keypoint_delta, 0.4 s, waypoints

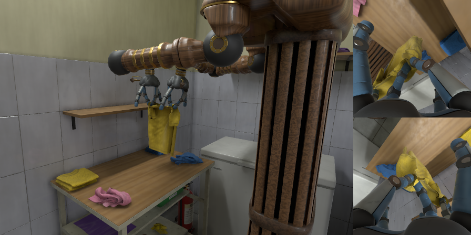R -11 144 1204, -17 98 12, -80 -21 57, 2, tips 0 -7 180, 115 0 177, 0 14 180, -115 0 177. L -168 144 1320, 0 100 0, -81 1 59, 1, tips 0 6 180, 115 0 177, 0 -15 180, -123 0 175. Base. Camera 592, 0 17 98, 100 -3 0

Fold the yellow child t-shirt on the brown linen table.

R514500520496499504502500498t500510494i500500500m500486492r500500500 L513500515500500500492500504t500490494i500500500m499513493r494500496 B500500500
